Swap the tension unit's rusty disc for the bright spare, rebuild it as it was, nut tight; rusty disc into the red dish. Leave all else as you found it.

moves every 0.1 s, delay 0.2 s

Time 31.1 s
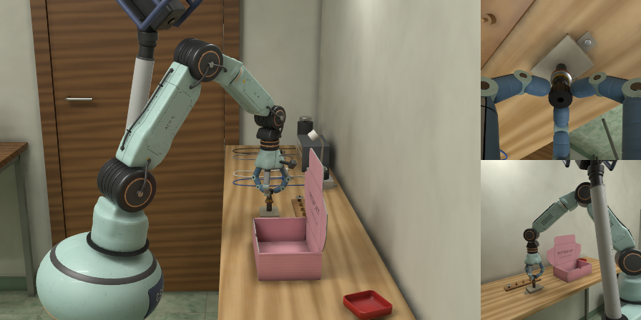C515 R523648692501600500400501498026t500478632i517511632m482511632e474536639

R500500500500554501500i502500500
R500500500500554501500
R500500500500553500500
R500500500500555500500
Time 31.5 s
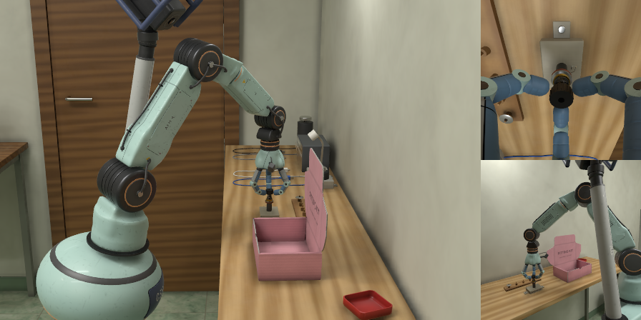C515 R523648692500600500430500571028t500478632i519511632m481511632e474536639

R500500500501554501500
R500500500501554501500
R500500500501555501500
R500500501500554500500
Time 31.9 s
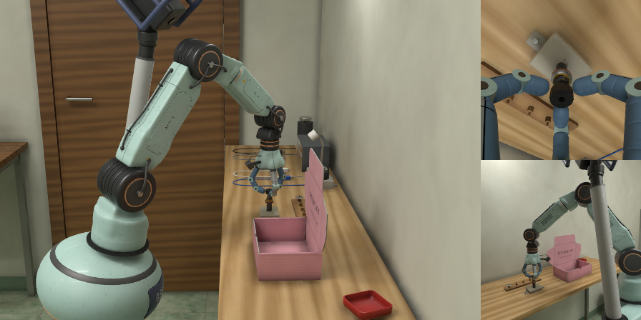C515 R523648692500600500505500600028t500478632i519512632m481511632e474536639

R500500500500554500500
R500500500501554501500
R500500500501554501500
R500500500500554500500
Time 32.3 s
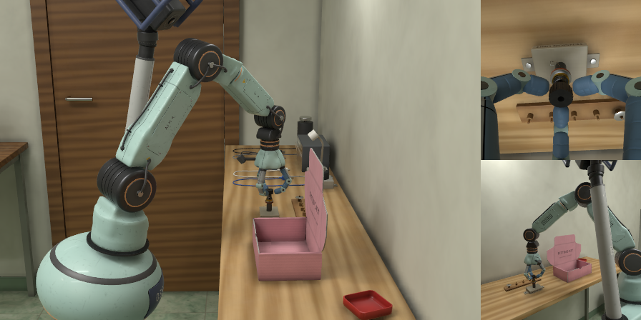C515 R523648692500600500569500572028t500478632i519512632m481511632e474536639

R500500500500554500500
R500500500501554501500
R500500500501554501500
R500500500501554500500
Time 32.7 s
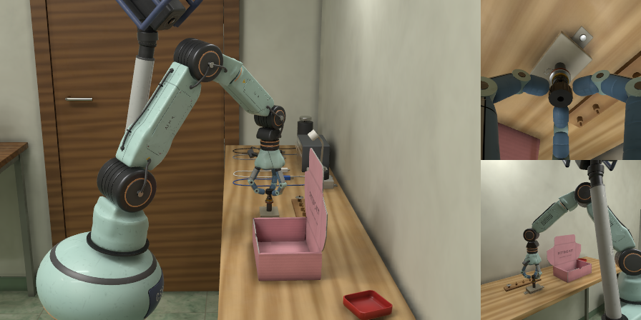C515 R523648692500600500599500489028t500478632i519512632m481511632e474536639

R500500500500553500500
R500500500500555501500
R500500500501555501500
R500500500501554500500
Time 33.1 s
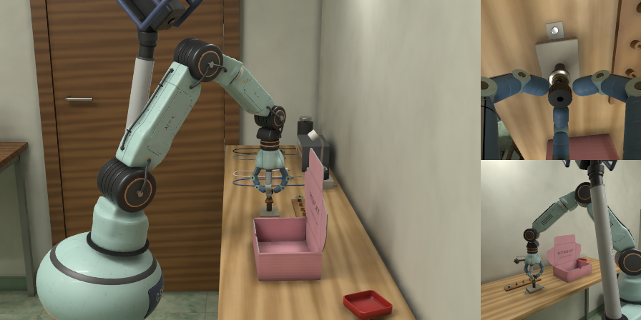C515 R523648692500600500559500419028t500478632i519512632m481511632e474536639

R500500500500554500500
R500500500500553500500
R500500500500550500500
R499500500500531500500
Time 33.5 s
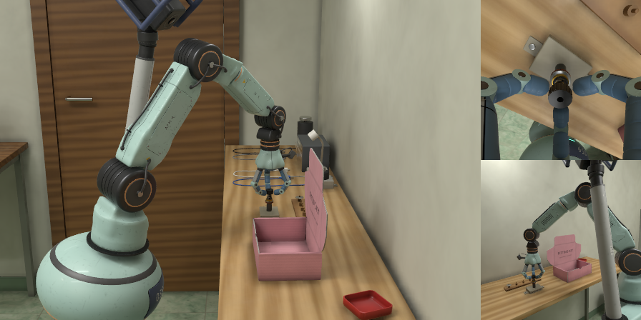C515 R524648692500600500481500402028t500478632i519512632m481511632e474536639

hold
R500500500
R500500500501500500500
hold
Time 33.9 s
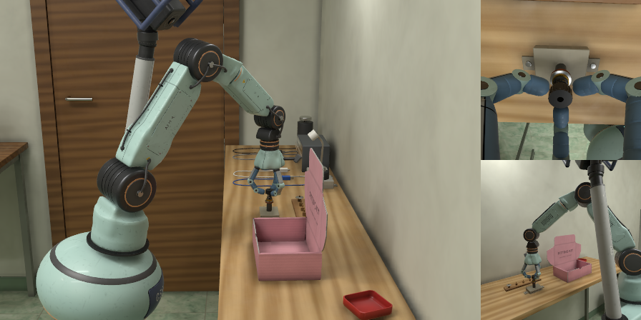C515 R523648692501600500455500411028t500478632i519512632m481511632e474536639

hold
R501500500t500505500i496497500m504498500
R501500500499499500500
Rm504498500
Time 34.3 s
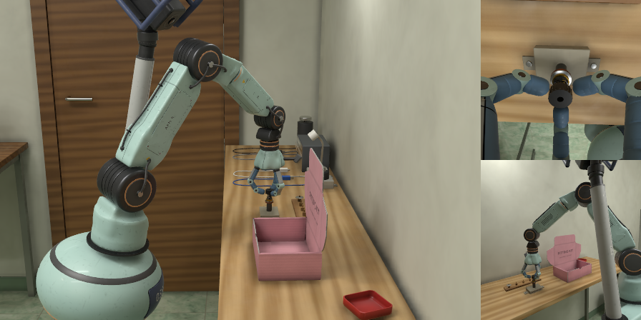C515 R523648692500600501455501411028t500478632i519512632m481511632e474536639

R500501500500495500500t500498500i496498500m500499500
R500501500500476500500i496498500
R500500500500457500500t500500499i499499500m502499499
R500500500500447500500t500504499i496497497m507497497
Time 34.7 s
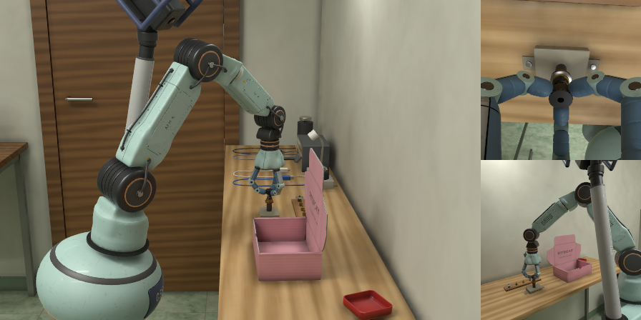C515 R523648692500600500470500405022t500480632i514509633m483509633e474536639

R500500500499446500500t500507497i493495494m510495494
R500500500499445499500t500507497i491494493m511495493
R500500500500446499500
R500499500500447500500i492495494m509495494
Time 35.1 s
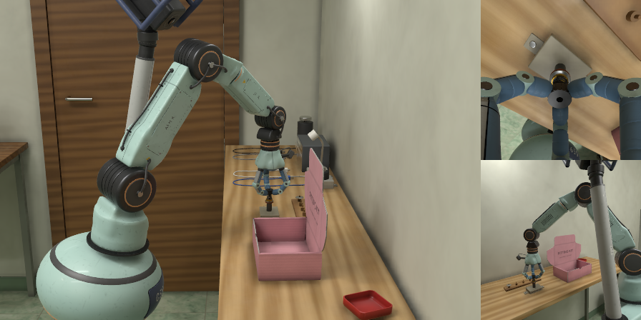C515 R523648692500600500549500413018t500482631i514508632m485508632e474536639

R500499500499446500500
R500500500499446499500
R500500500500445499500
R500499500500445500500
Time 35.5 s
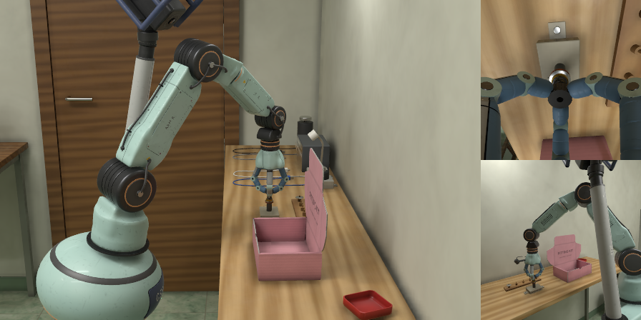C515 R524648692500600500594500465018t500482632i514508632m485508632e474536639

R500499499499446500500
R500500499499446499500
R500500499500446499500
R500499499500446500500
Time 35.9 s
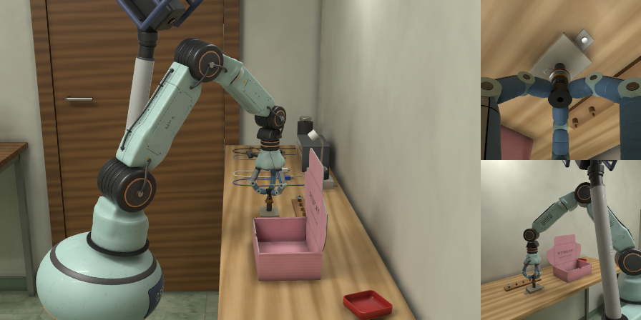C515 R523648692500600500589500545018t500482631i514508632m485508632e474536639

R500499499499446499500
R500499499499446499500
R500499499500446499500
R501499499500446500500
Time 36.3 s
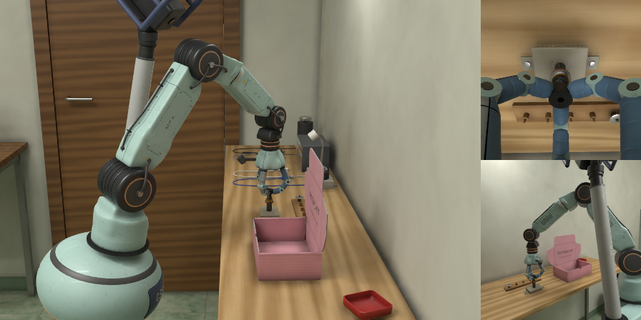C515 R523648692500600500528500596018t500483631i514509632m485508632e474536639

R501499499499445499500
R501499499499445499500
R501499499500447500500
R501499499500446500500
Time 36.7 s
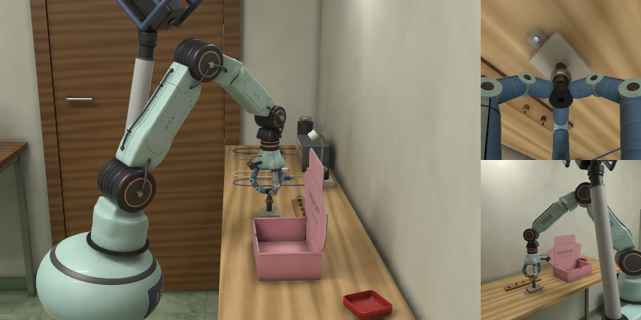C515 R523648692500600500449500586018t500483631i514509632m485509632e474536639

R501499499500446499500
R501499499500446499500
R501499500500446499500
R501499500499446499500
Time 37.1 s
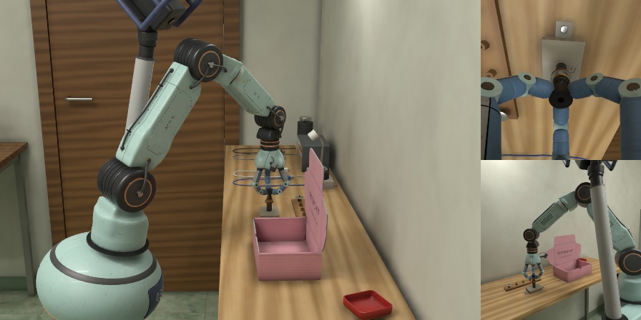C515 R523648692500600500402500522018t500483631i514509632m485509632e474536639

R501499500499449499500
R501499500500469500500
hold
R501499500500498500500
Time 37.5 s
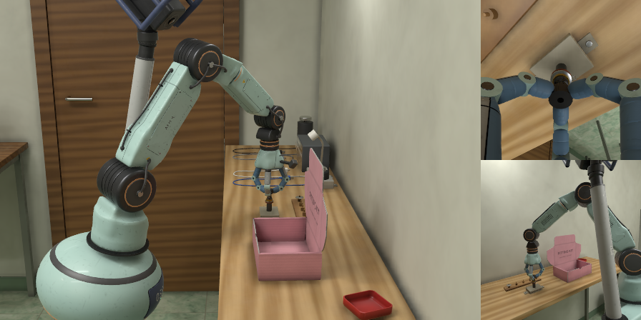C515 R523648692500600500414500449018t500483631i514509632m485509632e474536639

hold
hold
R501499500500501500500t500504498i494496497m507497496
R501499500500502500500t500501499i498498499m503499499
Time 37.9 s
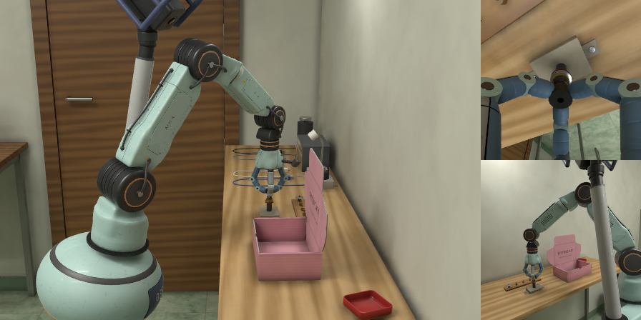C515 R523648692500600500416500445018t500483631i514509632m485509632e474536639

Rt500499500i501500500m499500500
R501500500500506500500t500497500i503501500m497501500
R500500500501524500500t500496500i503502499m497501499
R500500500501543501500
R500500500500552501500i502501500
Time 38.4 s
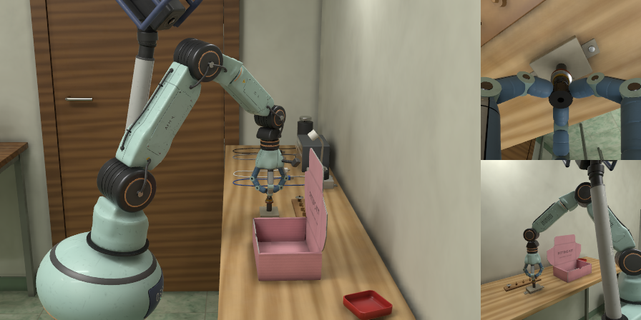C515 R523648692500600500408501460023t500480631i516510632m482510632e474536639

R500500500500554501500i502501501
R500500500500555500500t500499501i502500501m499501501
R500500500500553500500
R500500500501553501500
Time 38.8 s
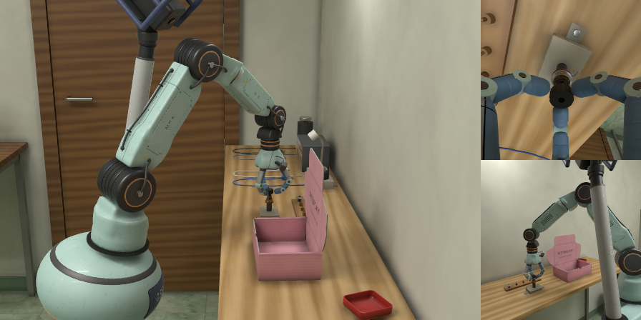C515 R524648692500600500408500539027t500478632i518512632m481510632e474536639

R500500500501554501500i501500500
R500500500500555500500
R500500500500554500500
R500500500501554501500
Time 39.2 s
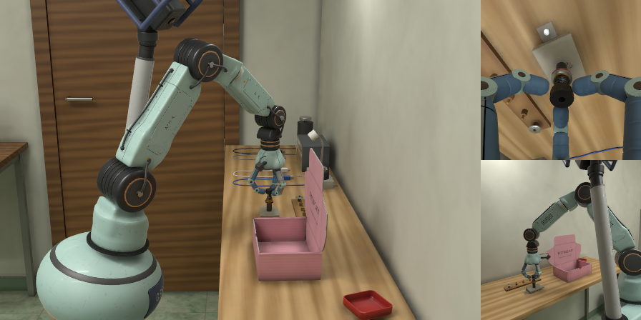C515 R524648692500600500455500589029t500478632i519511632m481511633e474536639

R500500500501554501500
R500500500500554501500
R500500500500554500500
R500500500501553500500
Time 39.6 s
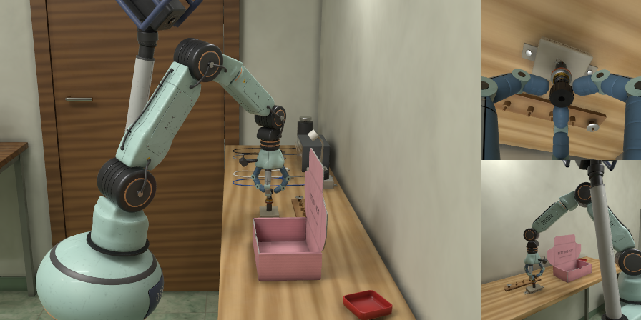C515 R523648692500600500535500593029t500478632i519511632m481511633e474536639

R500500500501553500500
R500500500501554501500
R500500500501554501500
R500500500500555501500
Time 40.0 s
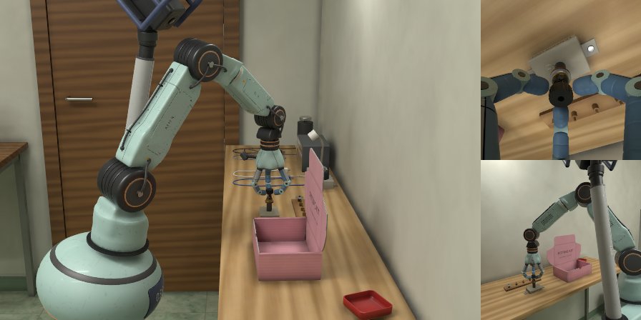C515 R523648692500600500596500530029t500478632i519511632m481511633e474536639

R500500500500554500500
R500500500501554500500
R500500500501554500500
R500500500500553501500
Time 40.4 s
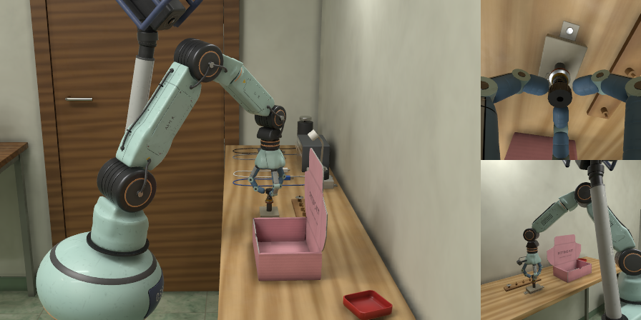C515 R524648692500600500586500449029t500478632i519511632m481511633e474536639

R500500500500554501500
R500500500501554500500
R500500500501554500500
R500500500501554501500
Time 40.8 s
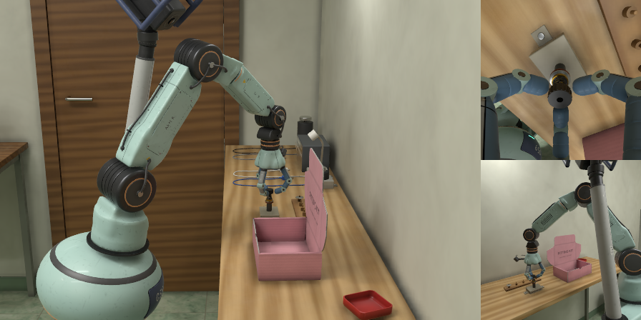C515 R524648692500600500523500403029t500478632i519511632m481511633e474536639

R500500500500551501500
R500500500500531500500
R500500500500511500500
hold
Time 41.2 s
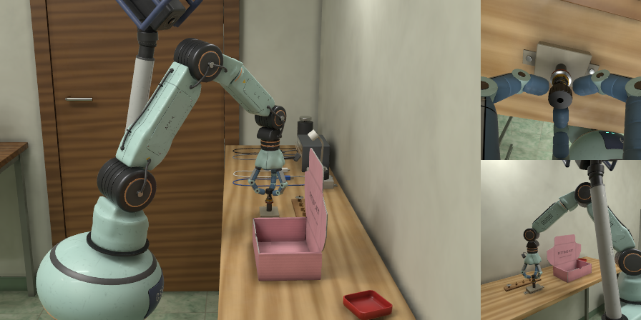C515 R524648692500600500459500409029t500478632i519511632m481511633e474536639

hold
Rt500505500i496498500m505497500
R500501500500499500500
R500501500500498500500t500505500i496498500
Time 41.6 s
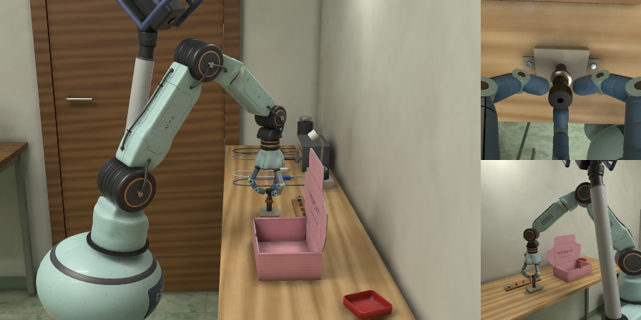C515 R524648692500600500455500411028t500478632i519511632m481511633e474536639

R500500500500495500500t500501500i496497500m500500499
R500500500500477499500t500498500i496497500
R500500500500456499500i498499500
R500500500499447500500t500503499i498498498m505497498
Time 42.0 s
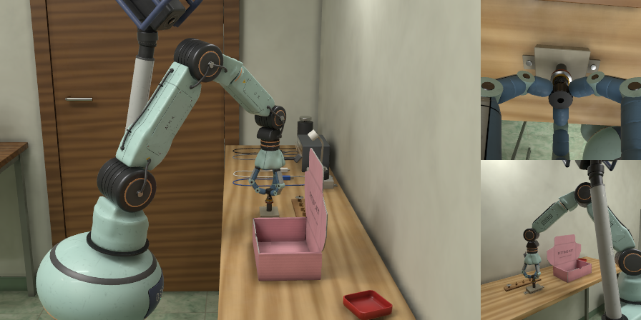C515 R524648692500600501470501405021t500481633i514509633m483510633e474536639

R500500500499445500500t500506497i494496495m509495496
R500500500500446499500t500509495i491494492m512494493
R500499500500446499500t500507496i491494494
R500499500499446499500m510495494
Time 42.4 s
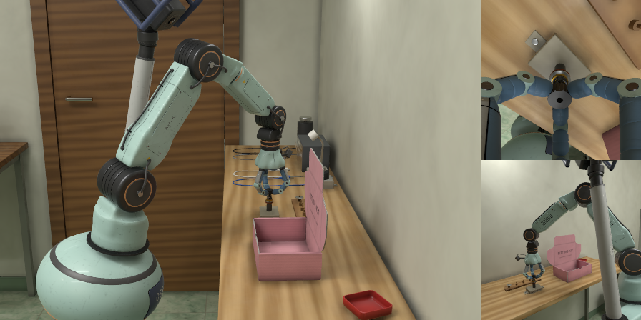C515 R523648692500600500557500418018t500482632i513508632m485508632e474536639

R500499500499445500500
R500499500500445500500
R500499500500446500500
R500499500499445499500
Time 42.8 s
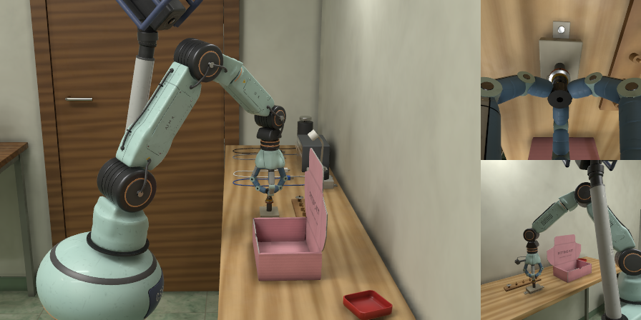C515 R524648692500600501599500486018t500482632i514508632m485508632e474536639

R500499500499446499500
R500499499500446500500
R500499499500446500500
R500499499499446499500
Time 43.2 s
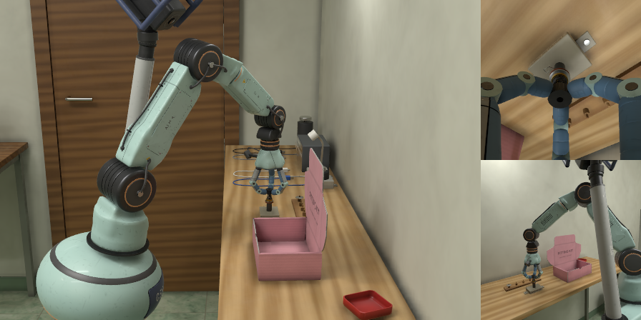C515 R524648692500600500584500555018t500482632i514508632m486508632e474536639

R500499499499448499500
R500499499500468500500
R500499499500489500500
hold
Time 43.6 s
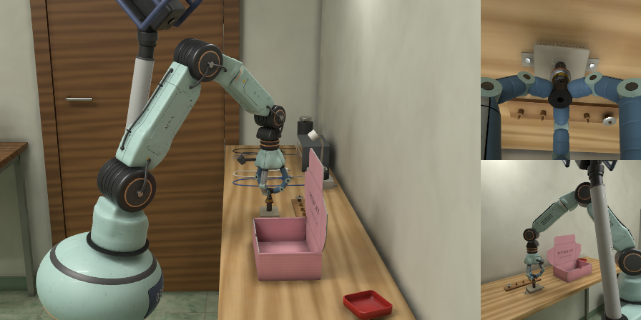C515 R523647692500600500530500595018t500482632i514508632m486509632e474536639

R500500499500500500500
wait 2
R500499499
R500498499
hold
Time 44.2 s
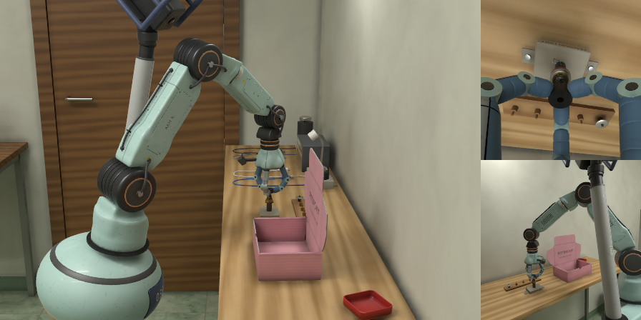C515 R523647692500600500529500596018t500482632i514508632m486509632e474536639

R500499500
hold
Rt500505497i492496495m507495495
R500499500t500504498i494497496m506496496
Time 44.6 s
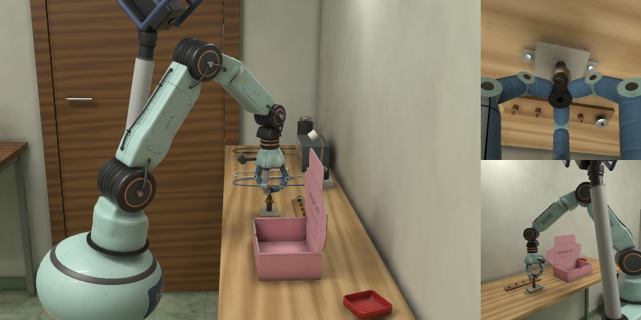C515 R523647692500600500529500596018t500482632i514508632m486509632e473536639

R500493500
R502488499
R511488497500503500500
R523492495500505500500
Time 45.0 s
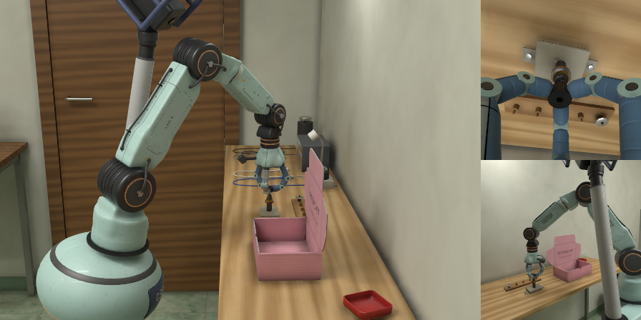C515 R524645692500600500529500596018t500482632i514508632m485508632e473535638

R535500493500507500500
R542506491500509500500
R544513491500510500500
R540520491500509500500
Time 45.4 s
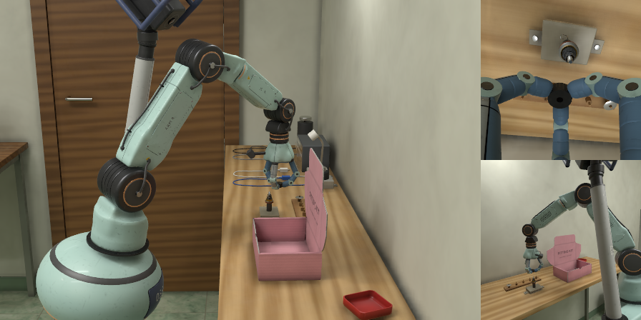C515 R535643690500600500537500593018t500482632i514508632m485508632e479539639

R528526494500505499500t500505497i493497496m508496495
R517529497500502499500t500506496i492496495m509495494
R507522499t500507496i491495494
R502514500
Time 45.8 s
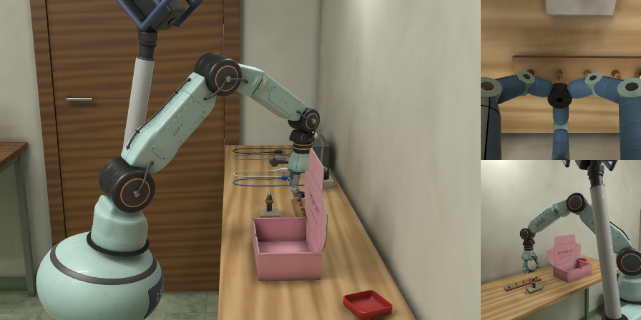C515 R550652687500600500547500588018t500482632i513508632m485508632e489549642

R499507500
R499502500
hold
hold
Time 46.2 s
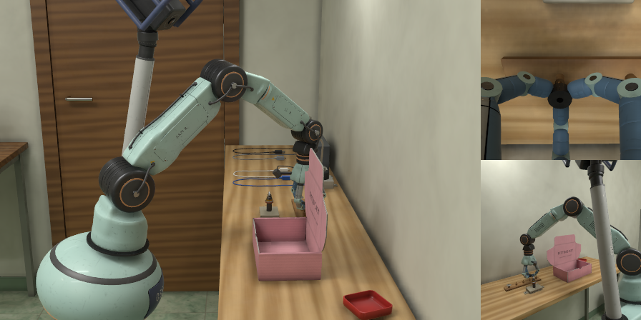C515 R551658687500600500547500588018t500482632i513508632m485508632e490550643

R500504500
R501508500
R501508500
R500506500
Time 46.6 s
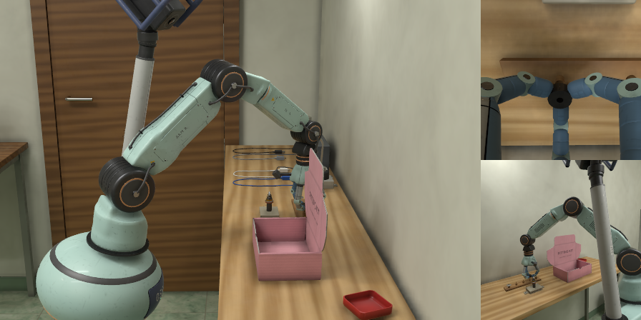C515 R551659687500600500547500588018t500482632i513508632m485508632e491551644

R499506500
R500505500
R500503500
hold
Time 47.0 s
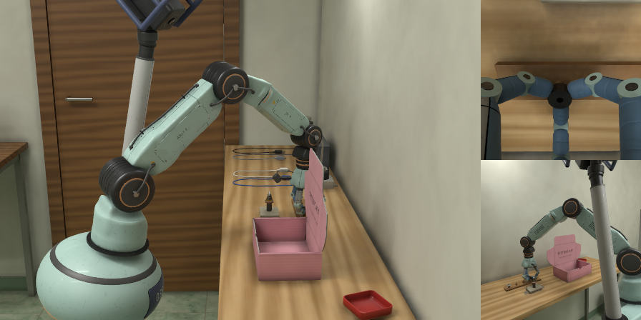C515 R551662687500600500547500588018t500482632i513508632m485508632e492552644

Rt500505497i493496495
Rt500504498i494497497m507496496
Rt500503499i496498498m505497497
Rt500501499i498499499m502499499
Rt500499500i501500500m499500500
Rt500497500i502501500m498501500
Rt500495500i504502500m496502500
hold
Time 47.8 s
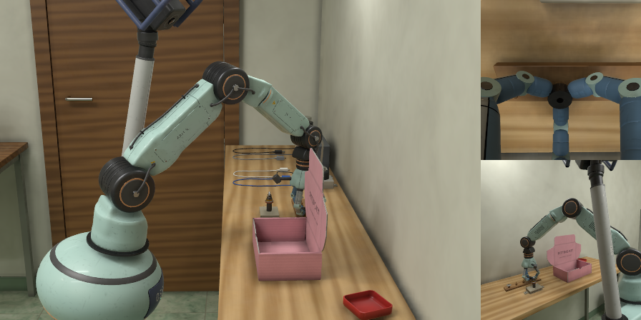C515 R551662687500600500547500588021t500481632i515509632m484509632e492552644

Rt500498500i504502500
Rm498501500
R500498500i502501500
R500490500
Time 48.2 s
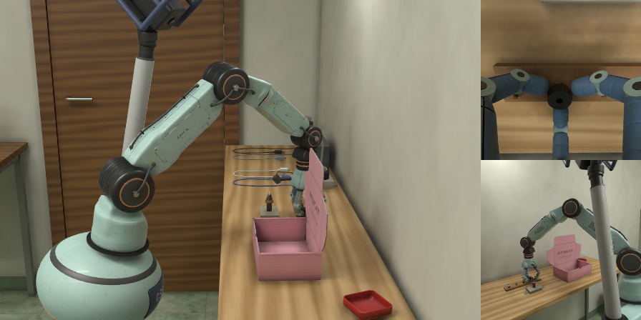C515 R551662687500600500547500588029t500477632i519511632m480511632e492552644

R500481500i501500500
R496475500
R490472502
R478473505
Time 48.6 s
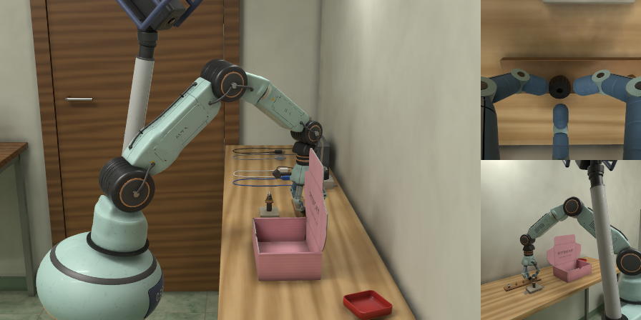C515 R550655687500600500547499588030t500477632i520512632m480511632e489549642

R466475507
R459481508
R456489509
R460500509
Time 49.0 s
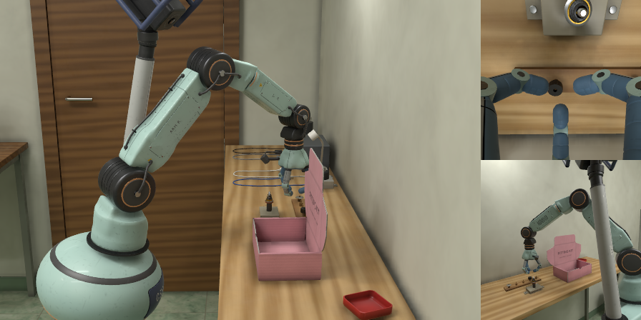C515 R537644689501600500547499588030t500477632i520512632m480511632e479539639

R469510507
R482517504
R494520501
R500519500
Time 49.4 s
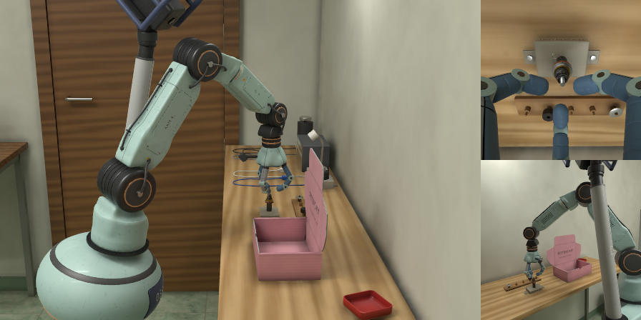C515 R523649692501600500547500588030t500477632i520512632m480511632e474536639

R501516500
R500509500
R500503500
hold
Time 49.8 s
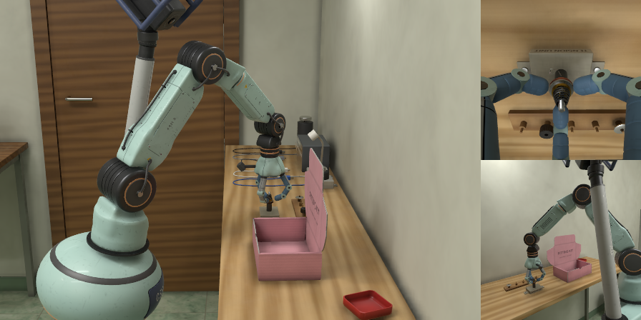C515 R523654692500600500547500588030t500477632i520512632m480511632e476538641

hold
Rt500505500i496498500m504498500
hold
Ri496498500m504498500
Rt500503500i496497500m504498500
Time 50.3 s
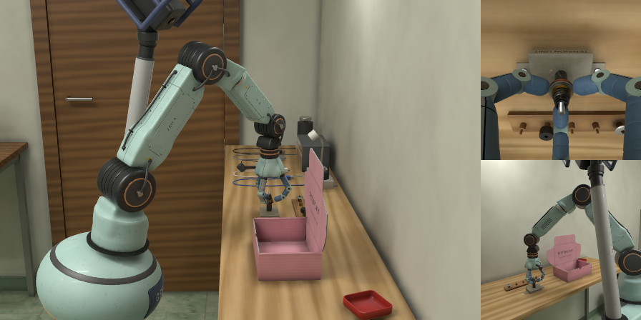C515 R523654692500600500547500588023t500481632i517510632m483510632e476538641

Rt500498500i500499500m504498500
Rm502499500
Rt500501499i497498498m502499498
Rt500503498i495498497m503498497
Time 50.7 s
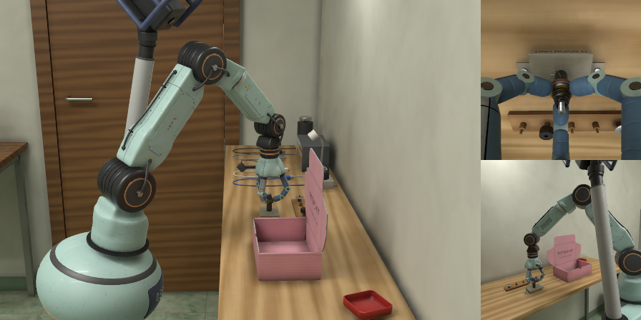C515 R523654692500600500547500588022t500480632i517509633m485508633e476538641

Ri494498497
Rt500502499i496498498
R500499500m503499499
R500493500
